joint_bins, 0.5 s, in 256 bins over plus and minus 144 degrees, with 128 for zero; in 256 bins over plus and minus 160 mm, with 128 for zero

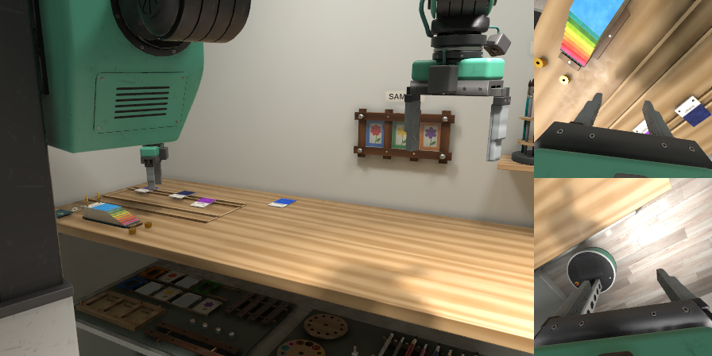R joints 0 125 -20 132 -73 53 -150, 362 -449 321, 0 0 -100, 0 -100 0, 110. L joints 61 87 -95 111 75 -59 -14, 394 518 100, 0 0 -100, 67 74 0, 68. Torso joints 822. Base. Camera -258 -757 424, 64 73 -22, 75 -66 -1

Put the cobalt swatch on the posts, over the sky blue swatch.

128 128 128 128 128 128 128 255 133 112 128 118 129 123 151 159 128 128 128 128
